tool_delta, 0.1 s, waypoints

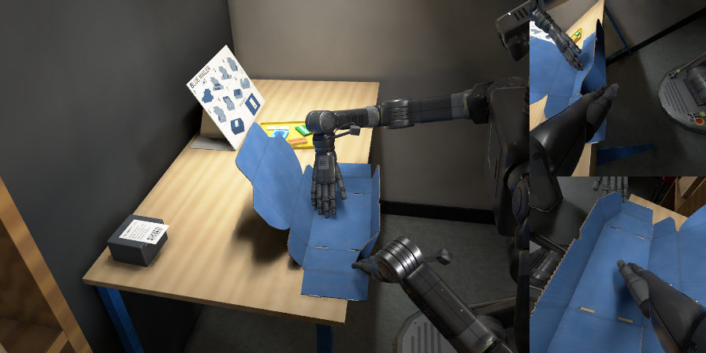R 162 815 1080, 38 90 23, -34 36 -87, 29, tips 55 104 74, 26 143 97, 5 153 102, -17 145 98, -40 123 85. L 212 835 683, 2 99 -11, 9 -11 -99, 29, tips 55 -104 75, 27 -143 97, 5 -153 102, -17 -145 98, -40 -123 85. Base. Camera 1649, -5 57 82, 100 9 0

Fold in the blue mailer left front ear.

R501499515510503499485t501499500i501500500m499479517r500501499l499500499 L446468482490500520499t500500500i500500500m500500500r498501501l500500500 B500500500
